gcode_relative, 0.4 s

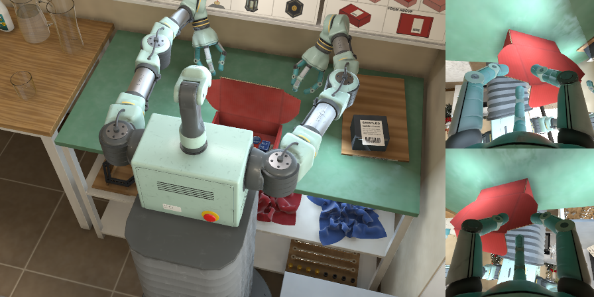R 568 -210 225, -43 37 -83, -76 -64 10, 44, tips 0 -30 147, 26 15 146, -26 15 146. L 582 100 224, -45 -35 -82, 72 -69 -10, 45, tips 0 30 147, 26 -15 146, -26 -15 147. Base. Camera -759 -287 1553, 60 16 -79, 24 -97 -1

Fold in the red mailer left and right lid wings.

T1 G91 G1 X-10.4 Y8.5 Z-12.8 A-0.1 B-0.7 C0.3 S44.8
T2 G91 G1 X-14.0 Y-2.7 Z-11.6 A-0.4 B-0.7 C0.3 S44.9
